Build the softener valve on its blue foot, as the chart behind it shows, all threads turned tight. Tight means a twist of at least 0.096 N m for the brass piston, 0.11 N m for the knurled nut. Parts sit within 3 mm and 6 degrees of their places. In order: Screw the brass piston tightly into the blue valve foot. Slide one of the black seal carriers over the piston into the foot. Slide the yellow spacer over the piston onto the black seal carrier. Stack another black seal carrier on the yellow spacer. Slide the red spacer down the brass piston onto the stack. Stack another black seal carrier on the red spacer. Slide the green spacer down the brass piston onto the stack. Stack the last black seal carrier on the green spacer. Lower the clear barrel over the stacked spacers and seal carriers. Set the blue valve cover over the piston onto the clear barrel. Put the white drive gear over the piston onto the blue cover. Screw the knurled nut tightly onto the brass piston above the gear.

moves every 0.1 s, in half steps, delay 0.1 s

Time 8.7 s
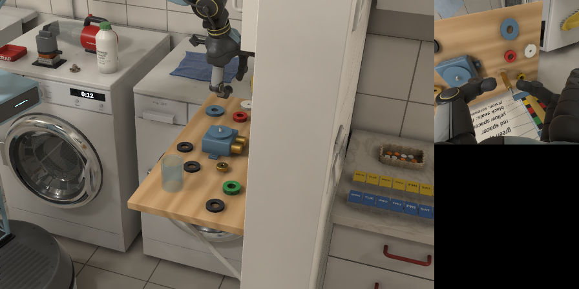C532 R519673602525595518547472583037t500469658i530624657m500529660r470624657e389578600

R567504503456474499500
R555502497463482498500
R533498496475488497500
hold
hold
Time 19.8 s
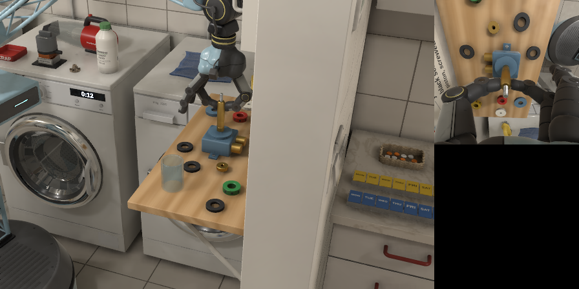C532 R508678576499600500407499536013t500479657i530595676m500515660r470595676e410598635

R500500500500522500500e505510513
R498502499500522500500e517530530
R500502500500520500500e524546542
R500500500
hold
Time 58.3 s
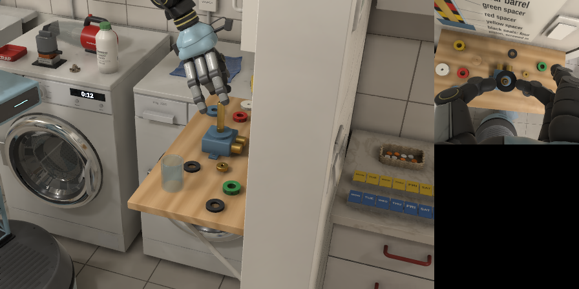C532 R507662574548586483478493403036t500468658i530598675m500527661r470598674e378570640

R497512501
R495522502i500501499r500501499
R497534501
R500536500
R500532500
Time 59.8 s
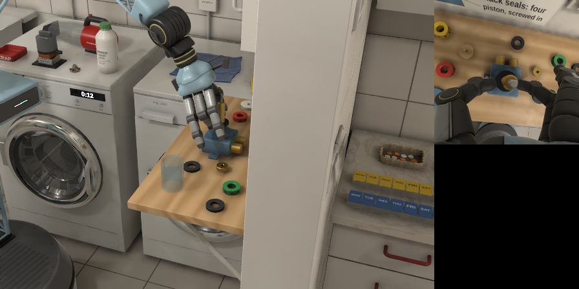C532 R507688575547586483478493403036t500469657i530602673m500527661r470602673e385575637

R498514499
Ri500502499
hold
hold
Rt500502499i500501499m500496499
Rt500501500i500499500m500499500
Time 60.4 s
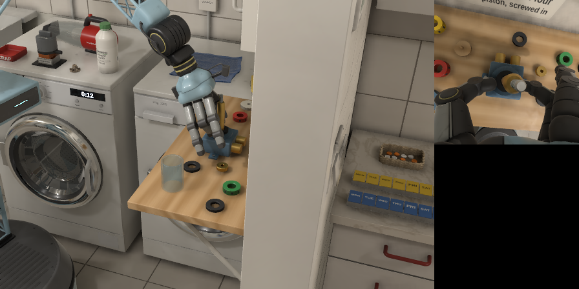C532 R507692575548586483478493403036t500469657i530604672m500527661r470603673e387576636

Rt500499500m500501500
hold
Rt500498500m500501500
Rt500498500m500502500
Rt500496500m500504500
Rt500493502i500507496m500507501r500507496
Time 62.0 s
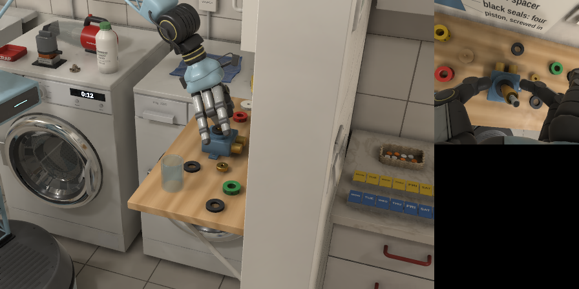C532 R513684574545587481482488402052t500460661i530624657m500535662r470620661e389578639

R589456527485488508500t500502499r500503497e555558528
R586480547491490500500r500502498e546552529
R579502566497492492500
R569522579501494485500r500504496
R560534584505496480500
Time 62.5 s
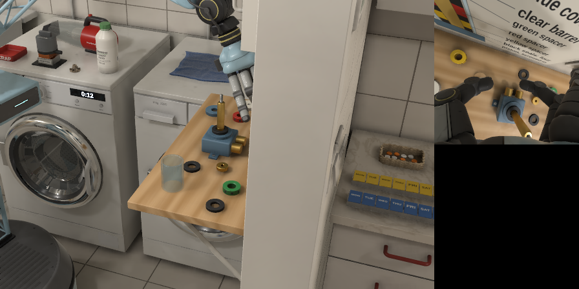C532 R535677584545586477491479403050t500462659i530624657m500535662r470622659e401591645

R556546586508498479500
R551550584508500477500r500503497
R547556582508500479500
R543558578509500482500
R534556560507500486500r500503497
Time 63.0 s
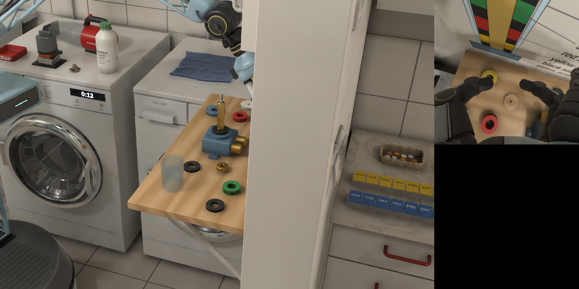C532 R549689606559579482489486402050t500462659i530624657m500535662r470621660e404597652

R523548540505500489500
R509528518
Rr500503497
hold
R498498499
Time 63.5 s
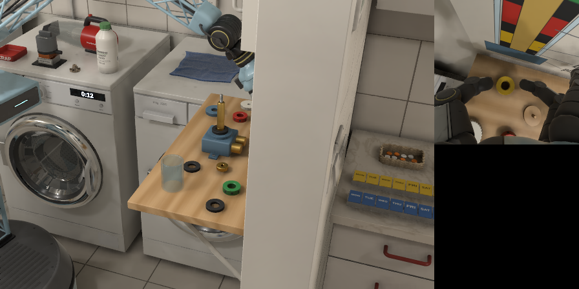C532 R553697613563576484488490401050t500462659i530624657m500535662r470619662e407601654

R498502499r500503497
R498514499
R497526496r500506495
R497534496r500507494
R498532499r500505496
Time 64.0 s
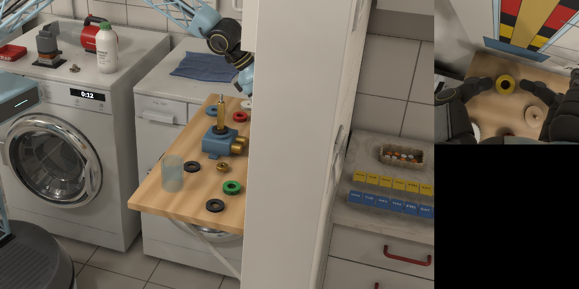C532 R553701613563576484488490401050t500462659i530624657m500535662r470620661e408602653

R498522499r500503497
R500516500
R500508500
hold
hold
Rt500503499m500497498
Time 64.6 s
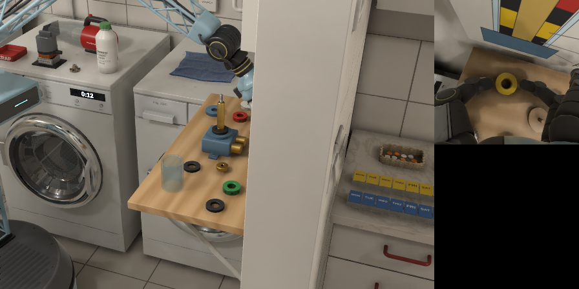C532 R553704613563576485488490401049t500463659i530624657m500535662r470625657e409603652

Rt500504499m500495498
hold
Rt500503500m500496500
Rm500495500
Rt500505500m500495500
Rt500502500m500499499
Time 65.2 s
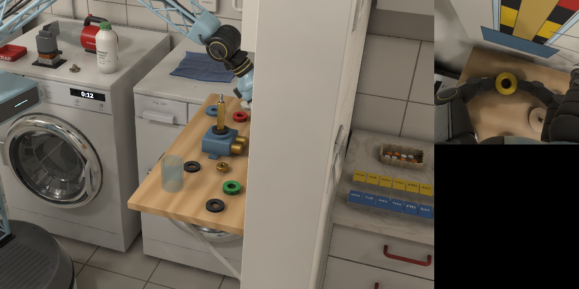C532 R553705613563576485488490401040t500466657i530624657m500530660r470625657e409603652

Rt500504499i500498502m500497498r500497502
Rt500505499i500494505m500492497r500493506
Rt500506498i500493506m500490496r500493506
R500498500i500492506r500492506
R500490500t500507498i500492506r500492506
R496476498i500492506m500491497r500492506
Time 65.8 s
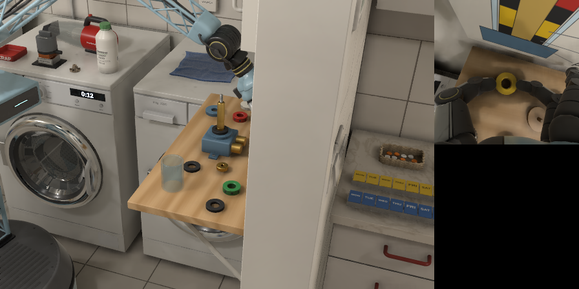C532 R553704613563576484488489401036t500468657i530618663m500528659r470620661e409603653

R488458492498498499500i500492505r500492506
R475438482t500504499i500492505m500493498r500492505
R462420473496498498500t500502499i500492505m500496499r500492505
R451412463496498500500i500492504r500492505
R444410460494498499500t500503499m500495498r500493504
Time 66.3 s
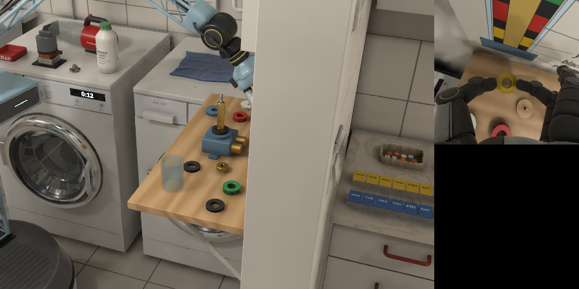C532 R548693610564575484489488401036t500469658i530605671m500528660r470608669e403595652

R440414454494498499500i500498501
R439418451494498499500i500499501m500494498r500496502e439442489
R435422450t500504498i500497502m500493497r500496502
R434428449496500503500t500505498i500496502m500492497r500495502
R431434441499500502500i500496502m500491497r500496502
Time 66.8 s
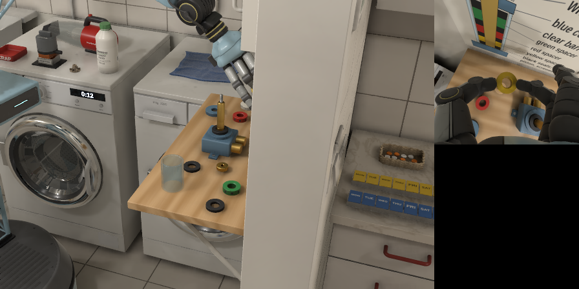C532 R533671598565574481491483402036t500469658i530599674m500528660r470600674e387579648

R427442434t500506498m500490496r500497502
R425458429505502503500t500505498i500498501m500492497r500498501
R425478425510504502500t500504498i500498501m500493497
R436502434510504502500m500494497
R455522450508504502500t500502499i500501499m500496498r500502499
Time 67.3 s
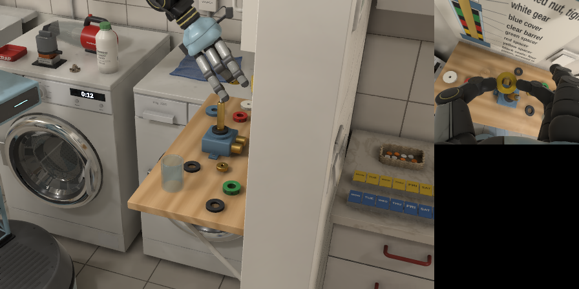C532 R512659580564575483490487401036t500469658i530595676m500528660r470595676e369564633

R475526473i500504498r500504498
Ri500506497r500505498
R497502496502500501500r500505498
hold
Ri500502499r500502499
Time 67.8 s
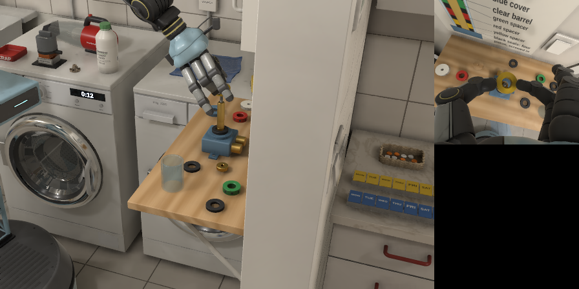C532 R508662575564576485489490401036t500469658i530600674m500528660r470600674e368564630

R499504502496500500500
R498510504488500501500
R497522505484500501500
R498532504487500500500
R499536502491500500500
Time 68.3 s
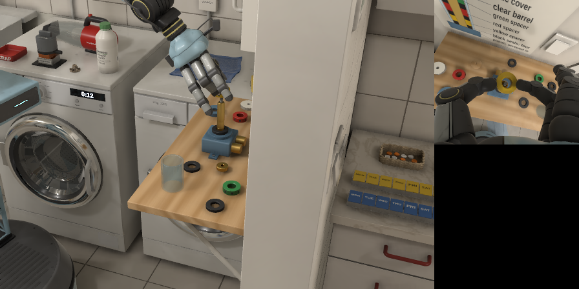C532 R507664575563575480489483402036t500469658i530601673m500528660r470602673e369564633

R499532497
R499528502498502499500
R498528499
R499540502500500500500t500503499m500495498
R500558500
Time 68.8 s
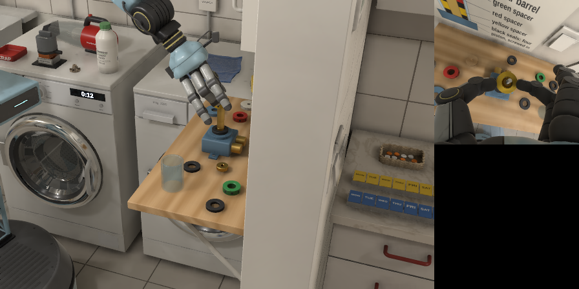C532 R507673575563574476488479403036t500469657i530601673m500528660r470602673e372566634

R500570500
R500572500i500498501m500494498r500498501
R500556500i500497502m500495498r500496502
R499536502t500502499i500499501r500498501
R499516502i500501500r500501500
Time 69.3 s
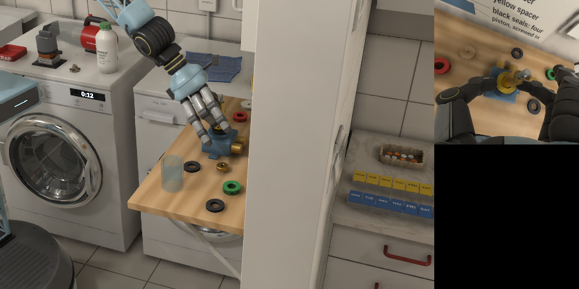C532 R507688575563574476488479403035t500470657i530600674m500528660r470600674e378569628

Ri500502499r500502499
Ri500500499m500494498r500501499
Rt500503499i500498501m500493498r500498501
Ri500496502m500492498r500496502
Rt500502500i500499501m500496499r500498501
Rt500499500i500501499m500499500r500501499
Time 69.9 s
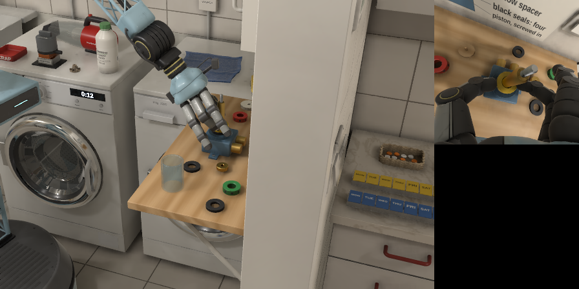C532 R507690575563574476488479403036t500470657i530599674m500529660r470599674e379569627

Rm500501500
Ri500502499r500502499
R500502500t500498500m500501500
Rm500501500
Rt500495501i500501499m500505502r500502499
Rt500495502i500512493m500506503r500512493
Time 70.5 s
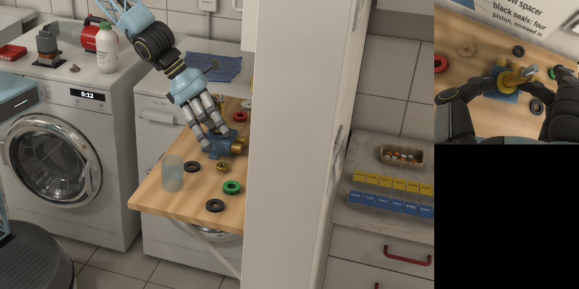C532 R507690575563574477488479403040t500468657i530601673m500531659r470601673e379569627

Rt500495502i500516490m500506503r500516490
Ri500518488m500502501r500516489
Ri500512491r500513491
R500498500i500508493m500499499r500509493
R494490499
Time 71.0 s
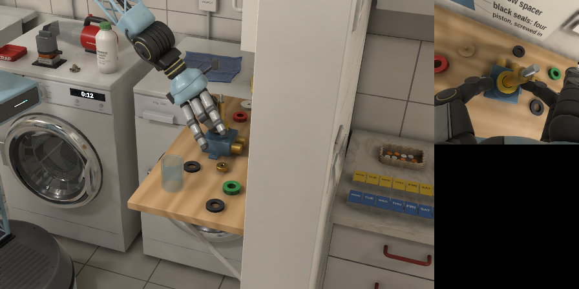C532 R507690575563574477488479403051t500463659i530620661m500537662r470619662e379569627

R482476500
R464466496501498503500
R449462487504494506500i500501499
R447466462506492510500e457474473
R459476436508490511500r500500499e478486458
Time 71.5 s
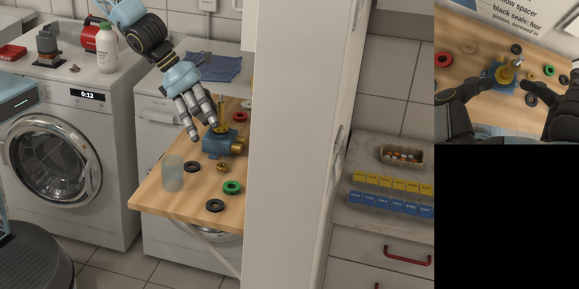C532 R501684575562575478491480403050t500462659i530624657m500536661r470624657e372565626

R480492420508490511500e502500448
R496506410506492510500r500501499e522512440
R504514402506492510500r500503497e534522438
R512518400506494507500r500503497
R517522398506494505500r500505496
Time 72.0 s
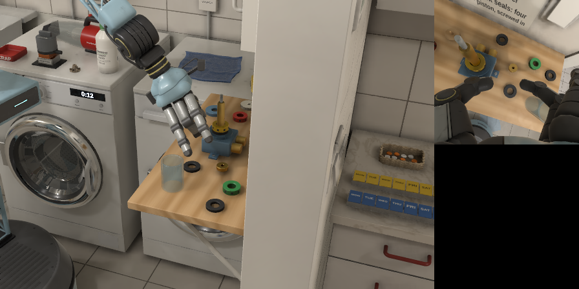C532 R496683555557581488500485401050t500462659i530624657m500536661r470621660e373566613

R519524398506494505500
R519526398505494504500
R518530400503496504500
R519532403503496504500r500502498
R518536405503496504500
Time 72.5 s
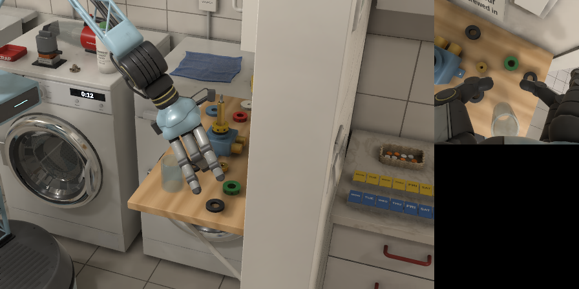C532 R501690526552585495506490401050t500462659i530624657m500536661r470624658e387579593

R514538414504496502500
R509536434504496502500
R504528458
R502516481r500503497
hold
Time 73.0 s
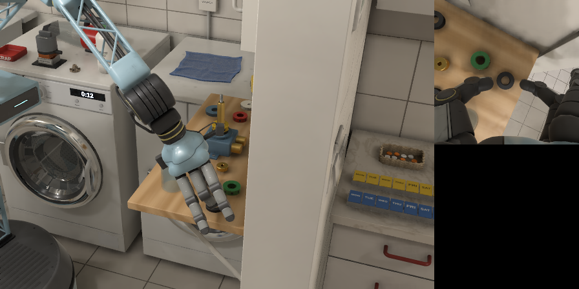C532 R504698510550586499509493401050t500462659i530624657m500536661r470623659e394589582

hold
hold
R499514506
R499528511e509506504
R498532508
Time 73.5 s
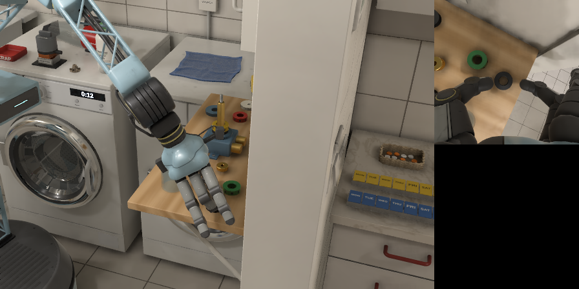C532 R504700509551586499509493401050t500462659i530624657m500536661r470622659e394589581

R501524503
R500514500
R500510500
hold
hold
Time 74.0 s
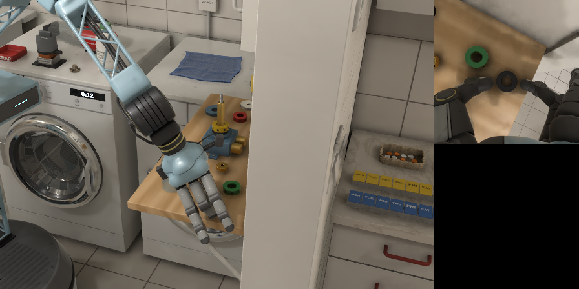C532 R504705511551586499509493401050t500463658i530624657m500536661r470622659e395591581

hold
Rt500503500m500496499r500502498
Rt500504500m500495499
Rm500495499
Rt500503500m500496499r500503497
Rt500504500m500494499
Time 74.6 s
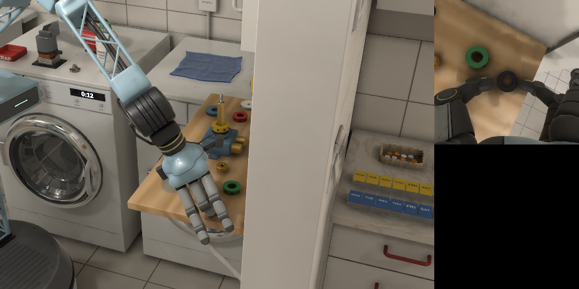C532 R504705511551586499509493401043t500466658i530624657m500532661r470621660e395591581

Rt500506500m500495500
Rm500495500
Rt500499500m500499499
Rt500501499i500498502m500495497r500502498
Rt500504498i500494505m500491496r500498501
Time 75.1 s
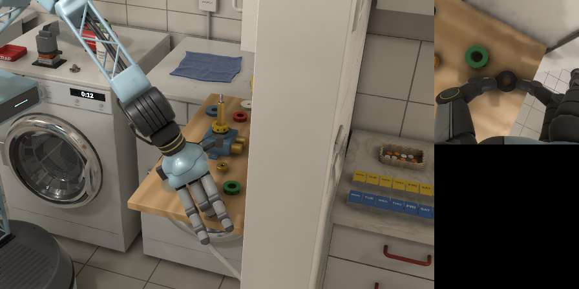C532 R504705511551586499509493401036t500469658i530624657m500528661r470621660e395591581

Rt500505498i500493506m500490496r500494504
Ri500492506r500493505
R498498499t500506498i500492506m500489496r500496503
R498490499i500492506r500499501
R501474507i500492505r500501499
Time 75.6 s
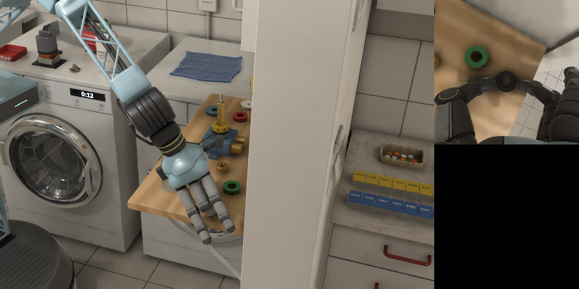C532 R504705511551586499509493401036t500469657i530615664m500527660r470608670e395591581

R503458521500502500500t500504499i500492505m500492497
R502442543500504500500t500503499i500492505m500495498
R496432565499506502500i500492504r500504497
R494424579499506502500r500506496
R490422586500506500500t500504499i500496502m500494498r500506496
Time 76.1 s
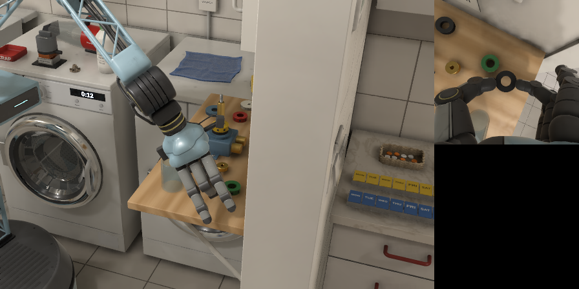C532 R504694518551586497507493400036t500468658i530603672m500527660r470604673e392584589

R488424587500506500500t500505498i500497502m500493497r500504497
R486424586499506502500i500496502m500492497
R490426591499506502500t500506498i500496502m500491497
R492430591499506502500m500490496r500503498
R495434595500506500500i500498501e459468567
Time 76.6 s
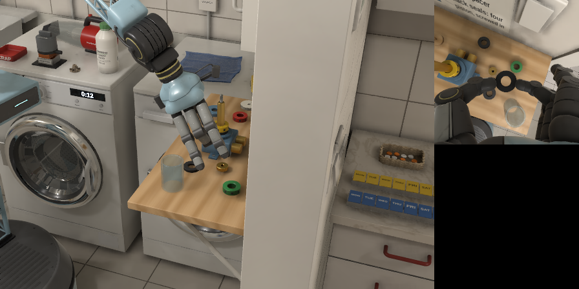C532 R501675541550586494501493400036t500468658i530597675m500527660r470604673e380571607

R500438598502506501500t500507497m500489495e463474564
R510448600502506501500e472482560
R521464601499506502500
R529484589499506502500
R531510566500506500500
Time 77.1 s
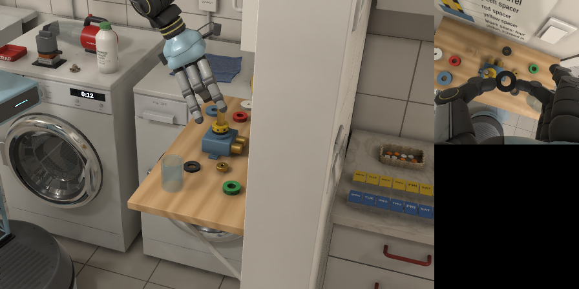C532 R502660565550586491495493400035t500468658i530595676m500527660r470604673e371565623

R523520535
R511512514500502500500t500506498m500491497
Rt500505498m500494498
Rt500504498i500502499m500495498r500505496
Rt500504499i500504498r500507496
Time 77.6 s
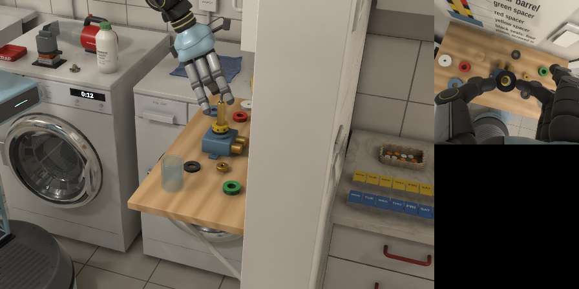C532 R507662575549586489492492401035t500469658i530595676m500527660r470604673e374566628

Ri500506497r500507495
hold
R500508500i500504498r500502498
R501518498r500498501
R501530498r500496502
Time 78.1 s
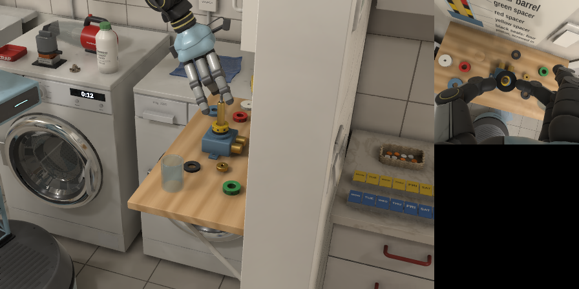C532 R507663575549586489492493401035t500469658i530601673m500527660r470610668e374566628

R499538497r500495503
R498536499
R498530499r500496502
R500526500
R500530500
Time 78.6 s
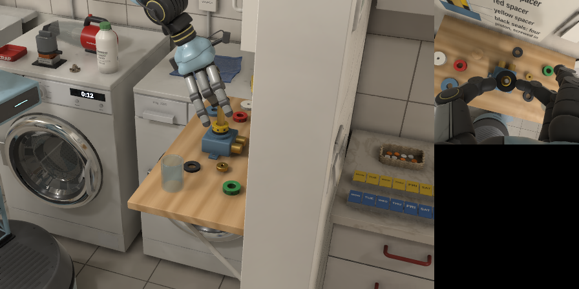C532 R507671575549586489492493401035t500469658i530602673m500527660r470604672e376568627

R500540500
R500550500
R498554499
R500550500
R498536499
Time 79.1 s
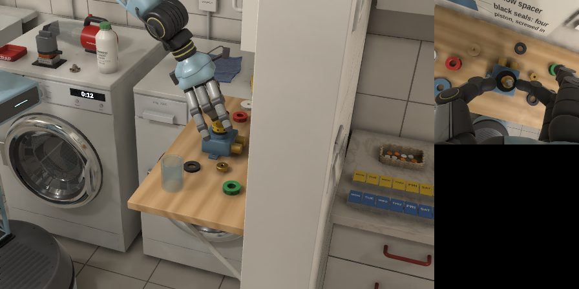C532 R507682575549586489492492401035t500469658i530602673m500527660r470602672e380570626

R500522500
R500508500
hold
Rt500504498i500499501m500493497r500499501
Rt500505498i500497502m500492497r500496502
Rt500504499m500494498r500497502
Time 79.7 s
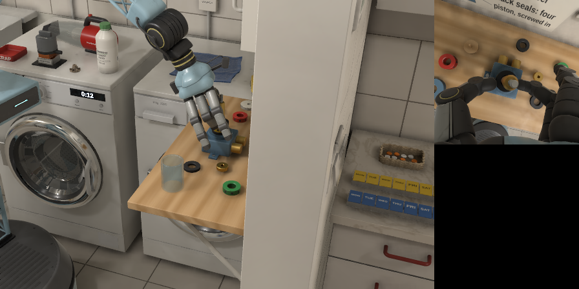C532 R507687575549586489492493401035t500469658i530602673m500528660r470602673e382571625

Rt500501499i500499500m500498499r500500499
Rt500499500i500502499m500501500r500503499
hold
Rt500498500i500502499m500501500
Rm500502500
Rt500496500m500504500r500499500
Rt500494502i500508495m500507501r500507495
Ri500515490r500513491
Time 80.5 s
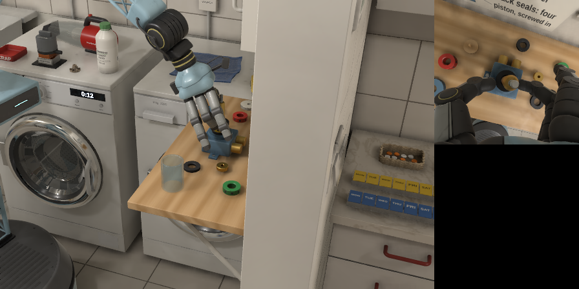C532 R507687575549586489492493401040t500467658i530602673m500530660r470603673e382571625

Rt500497501i500516490r500516489
R498498499i500512491r500513491
Ri500508493r500510493
R503494499i500504496r500506495
R513480500500498500500i500506495
